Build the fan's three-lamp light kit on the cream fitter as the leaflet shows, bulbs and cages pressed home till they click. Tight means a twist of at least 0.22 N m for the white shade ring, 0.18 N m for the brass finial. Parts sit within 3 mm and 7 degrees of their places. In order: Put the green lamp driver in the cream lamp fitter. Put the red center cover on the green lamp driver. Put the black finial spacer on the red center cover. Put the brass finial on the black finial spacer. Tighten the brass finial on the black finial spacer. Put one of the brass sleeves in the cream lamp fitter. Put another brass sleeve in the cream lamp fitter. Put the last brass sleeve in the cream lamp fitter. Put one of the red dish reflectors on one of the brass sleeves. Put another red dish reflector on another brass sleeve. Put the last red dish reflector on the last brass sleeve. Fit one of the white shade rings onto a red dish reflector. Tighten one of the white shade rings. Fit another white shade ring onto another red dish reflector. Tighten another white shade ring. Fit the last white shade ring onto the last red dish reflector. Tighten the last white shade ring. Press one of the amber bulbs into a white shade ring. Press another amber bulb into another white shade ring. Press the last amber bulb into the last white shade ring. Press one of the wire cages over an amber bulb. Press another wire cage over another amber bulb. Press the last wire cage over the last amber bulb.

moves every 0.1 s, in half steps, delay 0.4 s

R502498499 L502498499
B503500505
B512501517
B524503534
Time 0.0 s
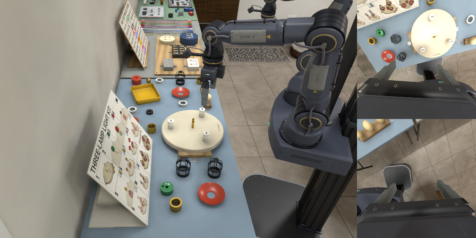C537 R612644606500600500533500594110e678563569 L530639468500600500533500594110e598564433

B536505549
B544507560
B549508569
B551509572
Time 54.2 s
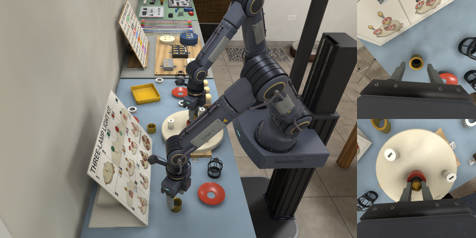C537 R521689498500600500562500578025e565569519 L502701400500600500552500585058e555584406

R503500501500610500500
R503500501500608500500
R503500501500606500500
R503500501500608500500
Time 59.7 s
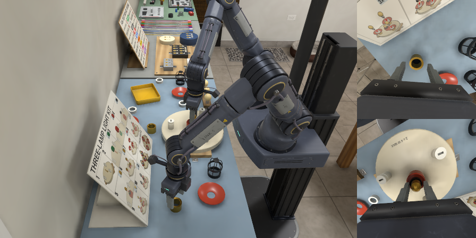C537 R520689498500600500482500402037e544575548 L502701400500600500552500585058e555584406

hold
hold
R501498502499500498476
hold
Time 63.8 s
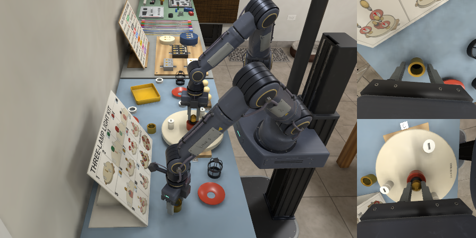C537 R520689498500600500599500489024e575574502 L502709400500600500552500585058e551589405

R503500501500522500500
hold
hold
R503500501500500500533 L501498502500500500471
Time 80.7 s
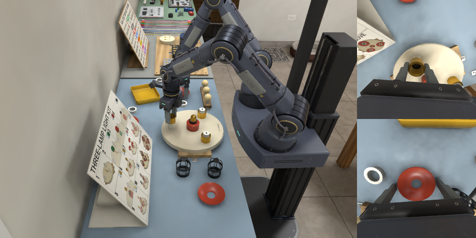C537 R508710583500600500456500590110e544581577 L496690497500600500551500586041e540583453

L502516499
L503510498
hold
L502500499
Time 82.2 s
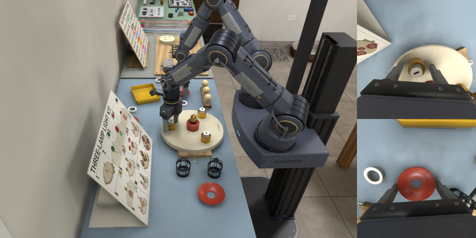C537 R508710583500600500456500590098e544581577 L496699497500600500551500586072e537587456

hold
R502486499 L502486496e500498490
R502466499 L502462496
R507444486 L508436487500502500500
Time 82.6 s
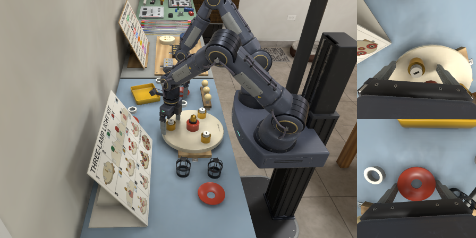C537 R508710583500600500456500590098e544581577 L496699497500600500551500586110e537587456

R518432459 L517418472500506500500
R528436435 L527424443500508500500
R535448416 L538442416500508500500
R536460408 L547464403500506500500
R537466402 L550478396500506500500
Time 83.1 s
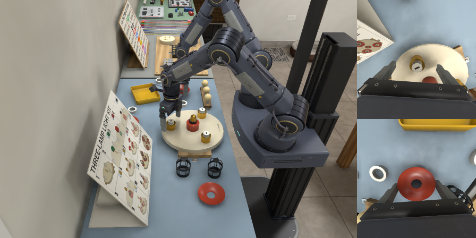C537 R508704582500600500456500590098e548577576 L496692496500600500552500586110e540584453

R539472401 L550486396500508500500
R540474403 L550490396499508498500
R542474401 L552492395499508498500
R540474403e524484464 L550492396500508500500
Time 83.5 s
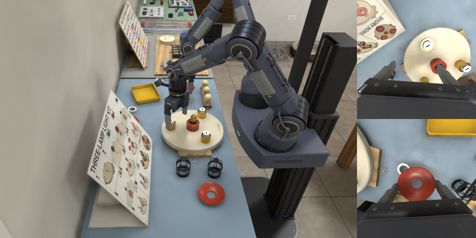C537 R514692566500600500456500590098e559569569 L503680481500600500556500583110e551574439

R540476403 L550490396500508500500
R538482406 L550490396500506500500
R535492416 L550494396499506498500
R529504432 L548500397497508499500
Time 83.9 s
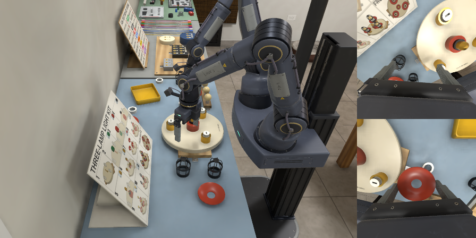C537 R522687546500600500456500590098e565565562 L513678459500600500561500579110e564569426

R521512452 L547518403497508499500
R514518474 L545540409500508500500
R505516489 L537564426500508500500
L529584444497506499500
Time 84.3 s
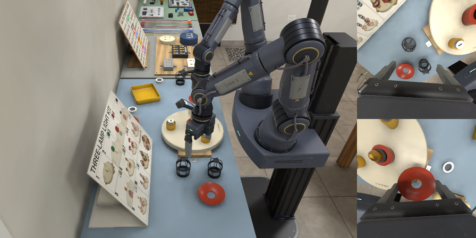C537 R529683526500600501456499590098e568562554 L523676437500600501565499576110e580566418

R501500502500498500500 L516586467497506499500
L512582482500508500500
L507562493500508500500
L503542498498508501500
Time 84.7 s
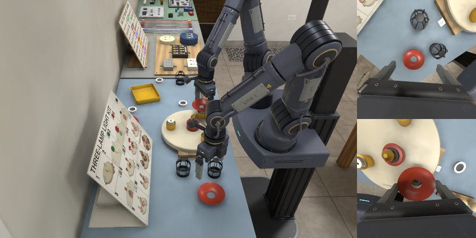C537 R532687519500600500456500590098e565563548 L532684418500600501569499572110e584566414

L501524502498506501500
L501510502
hold
hold
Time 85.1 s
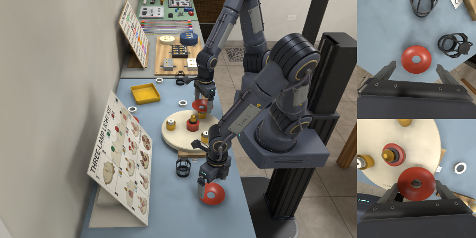C537 R532687519500600500456500590098e565563548 L535701413501600501573499568110e571573410

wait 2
R501500502
L502496503
hold
L501498502
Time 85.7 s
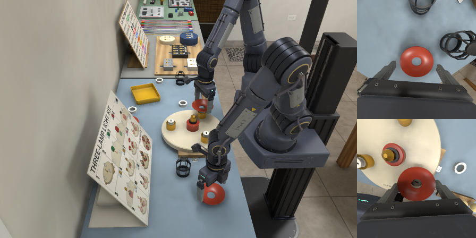C537 R532687519500600500456500590098e565563548 L534704413500600500575500566110e568574410

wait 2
R502502503
R502504503
R502506503
R501506502
R501508502
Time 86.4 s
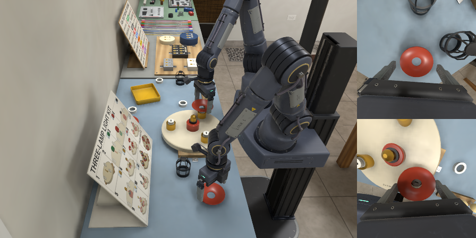C537 R532687519500600500456500590098e565563548 L534704413500600500575500566110e568574410

R501512502
R503514501
R503514501
R503510501
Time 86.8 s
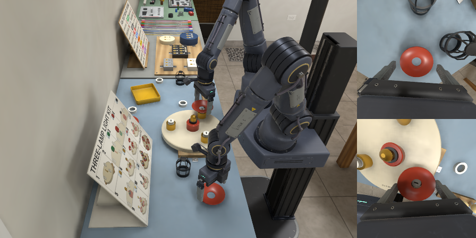C537 R532689520500600500456500590098e564564547 L534704413500600500575500566110e568574410

R502506503
hold
R501500502
hold
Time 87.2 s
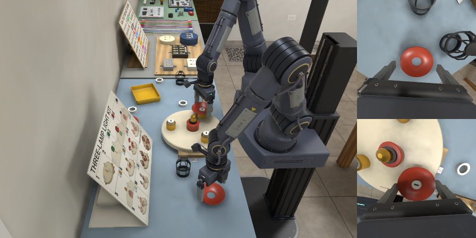C537 R532692520500600500456500590098e562565545 L534704413500600500575500566110e568574410

hold
R503500501500500500512
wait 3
R501500502
hold
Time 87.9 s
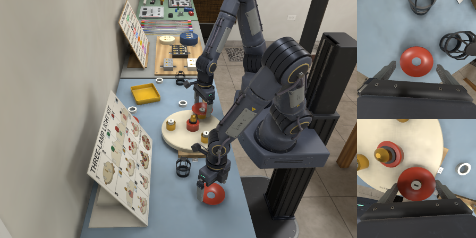C537 R532692520500600500456500590098e561565545 L534704413500600500575500566110e568574410

R501486502
R501464502
R493440500498500501500
R480420499
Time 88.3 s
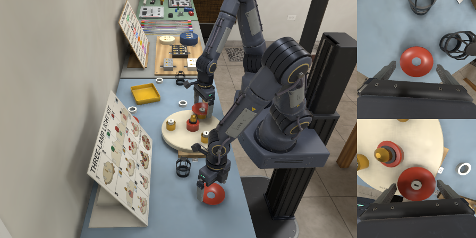C537 R532692520500600500456500590110e561565545 L534704413500600500575500566110e568574410

R453426498499500503500
R422454495499500503500
R401488493499500503500
R395514494
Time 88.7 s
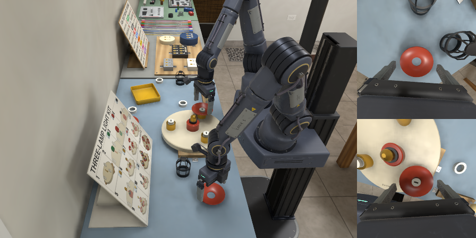C537 R532686520500600500456500590110e566563549 L534704413500600500575500566110e568574410

R396528493498500504500
R396534493
R399536494498500504500
R400536495
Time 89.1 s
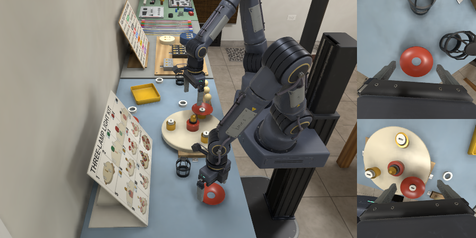C537 R517675519499600499456500590110e565563552 L534704413500600500575500566110e568574410

R397536495499502506500
R396536493
R396536493498500504500
R397538495498500504500
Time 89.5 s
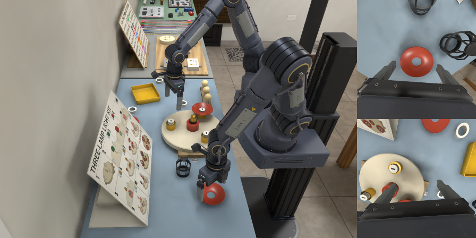C537 R495682517497600498455500590110e549571545 L534704413500600500575500566110e568574410

R399538494
R403538493499500506500
R415536495
R430532497498500504500
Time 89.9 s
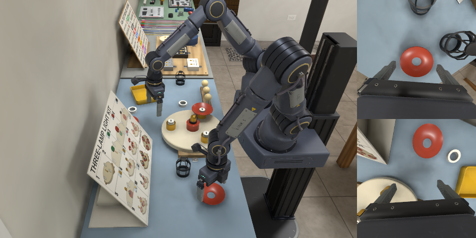C537 R473690516496600498456500590110e534584541 L534704413500600500575500566110e568574410

R449528496498500504500
R470524499498500504500
R487516499498500504500
R496508501
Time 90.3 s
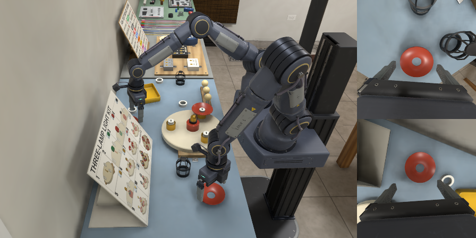C537 R453698515494600497456500590110e522600538 L534704413500600500575500566110e568574410

R498500501
hold
hold
hold
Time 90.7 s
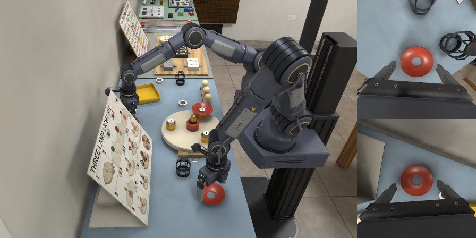C537 R446703514492600496456500590110e518610537 L534704413500600500575500566110e568574410

R503516501
R503534501
R504534502
R501518502501500502500
hold
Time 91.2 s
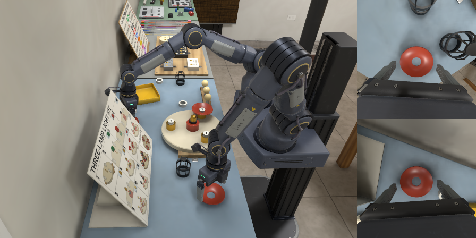C537 R445704514491600495456500590110e518610537 L534704413500600500575500566110e568574410

hold
hold
R503498501500500500477
hold
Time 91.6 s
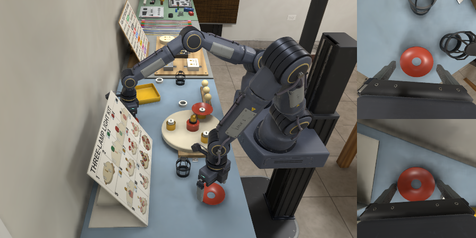C537 R445710514491600496456500590110e516613537 L534704413500600500575500566110e568574410

hold
hold
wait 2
R501488502
R501468502
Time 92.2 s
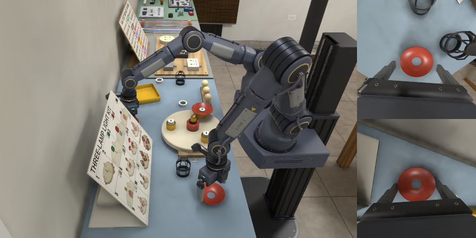C537 R445710514491600496456499590097e517613536 L534704413500600500575500566110e568574410

R517450496
R544442487
R569444480
R584450474e550420488
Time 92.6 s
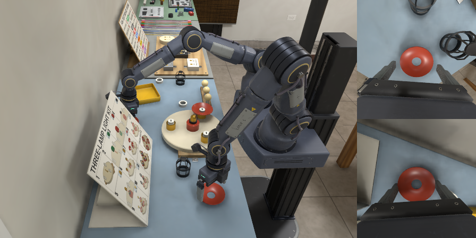C537 R445708514491600496456499590096e517613536 L534704413500600500575500566110e568574410

R589458474
R590460473
R593460470
R592464471
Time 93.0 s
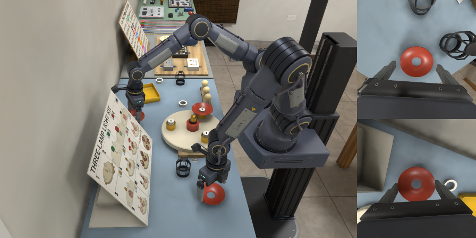C537 R455697510490599496456499590096e523600536 L534704413500600500575500566110e568574410

R592466471
R587472475
R578482476
R564496481
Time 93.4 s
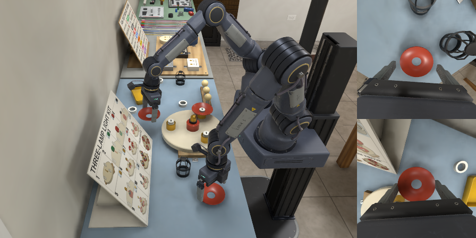C537 R474689504490599496456499590096e535585534 L534704413500600500575500566110e568574410

R546506486
R529514493
R513514498
hold
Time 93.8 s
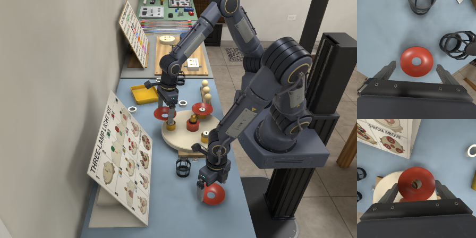C537 R491684498490599496456499590096e546575533 L535704413500600500575500566110e568574410

hold
hold
R501500502 L503516501
R501502502 L503532501
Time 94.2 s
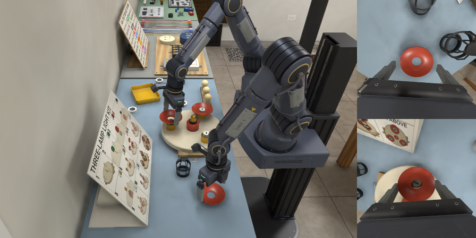C537 R496687497491600496456499590096e548574531 L534704413500600500575500566110e568574410

R501506502 L501530502
R502508503 L501516502
R504508502 L501504502
R504510502
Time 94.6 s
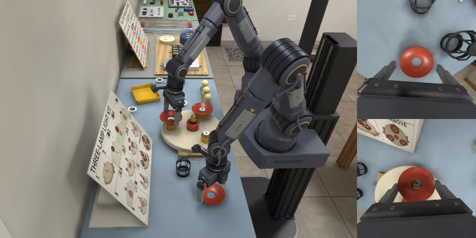C537 R496687497491600496456499590096e548574531 L535706413500600500575500567110e567575409

R501514502
R501514502
R501510502
R501506502
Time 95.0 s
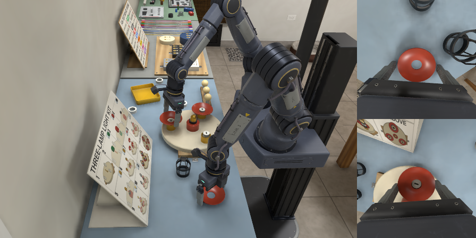C537 R496689497491600496456499590096e547575531 L535710413500600500575500567110e562578409

hold
hold
R502500503500500500514 L501500502500500500477
hold
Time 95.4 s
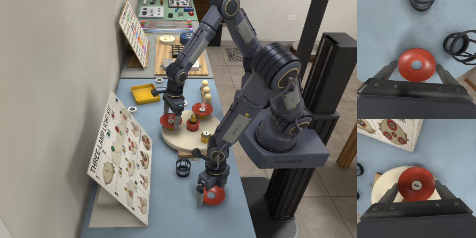C537 R496692497491600496456499590096e546576530 L534710413500600500575500566110e562578409

hold
hold
hold
hold
R503496501 L503494501
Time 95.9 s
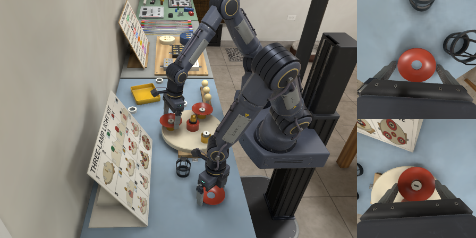C537 R496692497491600496456499590096e546576530 L534710413500600500575500566103e562578409

R503476501 L503476501
R502454506 L502452503
R495448535500494500500 L502426506500494500500
R490456570500486500500 L502406511500488500500
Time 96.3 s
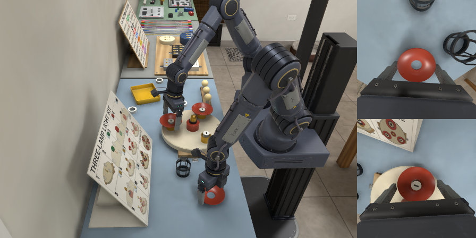C537 R496692497491600496456499590110e545576530 L534710413500600500575500566097e562578409

R486478597501482497500 L500398522500484500500
R484498605501482497500 L500404536500486500500
R483512606501482497500 L500418558500486500500
R484516608502482499500 L500434578500484500500
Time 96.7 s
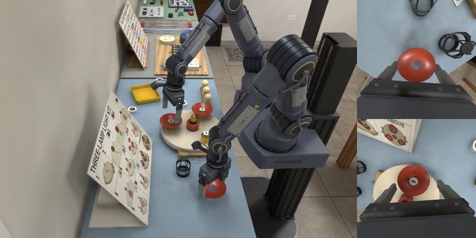C537 R495684501491600496453499588110e549573534 L535698413500600500573500569097e571573410

R485518609502482499500 L499462595500484500500
R482518609502482499500 L500486604502484499500
R481518607502482499500 L500506607502486499500
R483518606503482498500 L499514605502486499500
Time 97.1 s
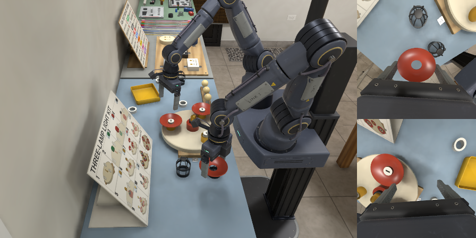C537 R492684523494600495442500581110e548572549 L534680422499600500565501576097e588565416

R485518607503482498500 L499518605500486500500
R484518605502482499500 L500518604501484502500
R484518605503482501500 L500520599503484501500
R484518608503482501500 L498520593503484501500
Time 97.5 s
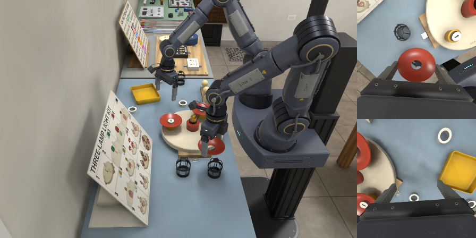C537 R488688546496600495431500573110e546575561 L534678444500600499556500583097e586564419

R484518605502482499500 L498520576500486500500
R484518608502482499500 L501520562500484500500
R484518605502482499500 L501518540503484501500
R483518606503482501500 L503516522503486501500
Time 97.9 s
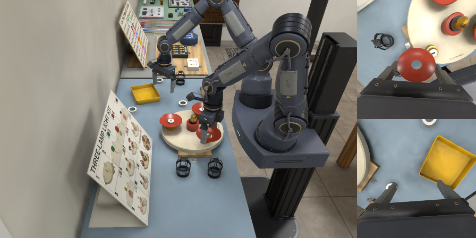C537 R485692568497600497422500563110e544579572 L534682465500600500546500589097e573565426

R485520602504482499500 L501510509500492500500
R486520594504482499500
R487520581503482501500
R491520562502482499500
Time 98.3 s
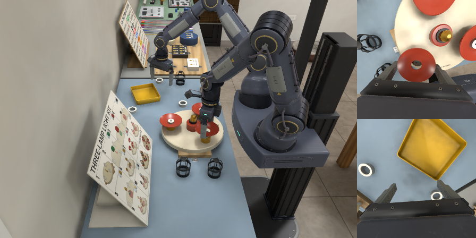C537 R481696591499600497415501552110e542586582 L534686477500600500536500593097e564567435

R494518541502482499500
R497516524503484501500
R501508512503490501500
hold
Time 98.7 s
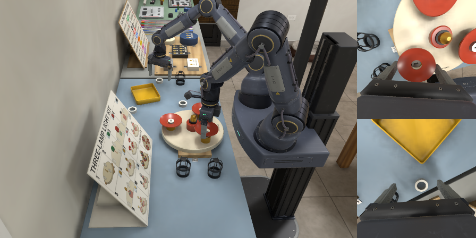C537 R478701609500600498408500540110e539595590 L533687477500600500534500594097e562568437

hold
hold
hold
hold
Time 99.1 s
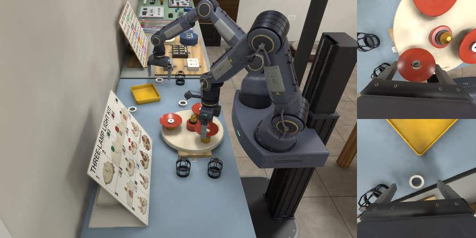C537 R477704614500600500405501531110e538600593 L533687477500600500534500594097e562568437

R501496494 L502500496
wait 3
R502512499500500500460 L503500498
R503524501501500502460 L503502498
R501524502501500502460 L503506498
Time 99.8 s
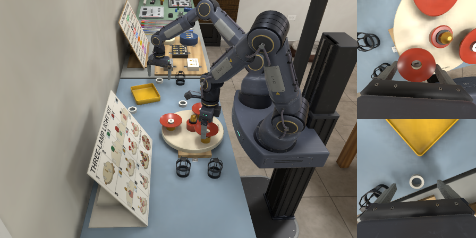C537 R477704614500600500405500531110e538600593 L533687477500600500534500594097e562568437

R502512499 L504508499
R502504499 L504510499
R502500499500500500460 L502510499
R502498499 L502514499
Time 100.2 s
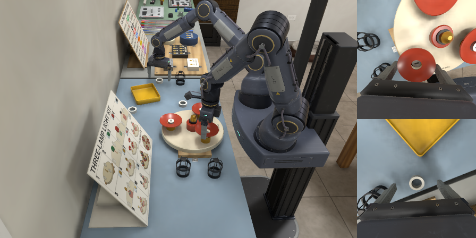C537 R477707614500600500405500531110e537601594 L534687477500600500534500594097e562568437

L502514499
L502512499
L501506497
hold
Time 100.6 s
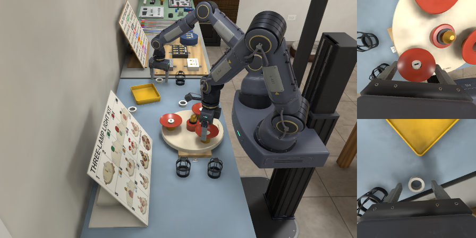C537 R477708614500600500405500531078e536602594 L534689477500600500534500594097e561568438

L503500498
hold
hold
R502498499500500500471 L502500499501500502513
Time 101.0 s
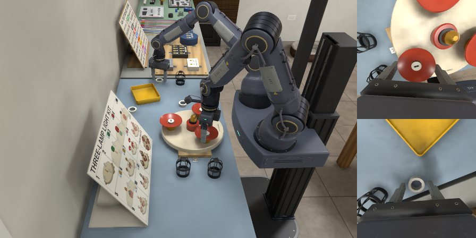C537 R477709614500600500405500531060e536602594 L534692477500600500534500594097e559569440

hold
hold
hold
hold
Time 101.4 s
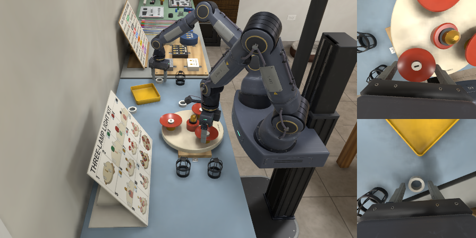C537 R477708614500600500405500531060e536602594 L534692477500600500534500594097e559569440

L502498499
R502492499 L502494499
R503474498e503486491 L502478499
R504452492500496500500 L503458493
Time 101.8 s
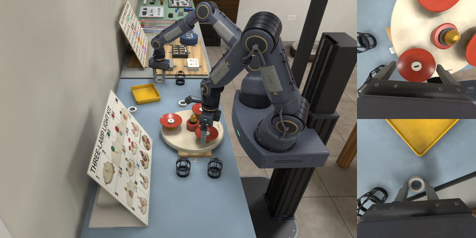C537 R477709614500600500405500531042e536602594 L534692477500600500534500594110e559569440

R517446462500482500500 L507450464
R531452428500468500500 L511452434
R541460407500460500500 L516462409
R544468400500460500500 L517470401
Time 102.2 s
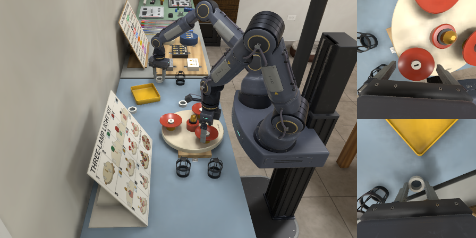C537 R477705614500600500405500531042e537601593 L534689477500600500534500594110e560569439

R544474400500460500500 L517474401
R544476398500460500500 L518476398
R544476400499460498500 L517478401
R544476398499460498500 L518478398
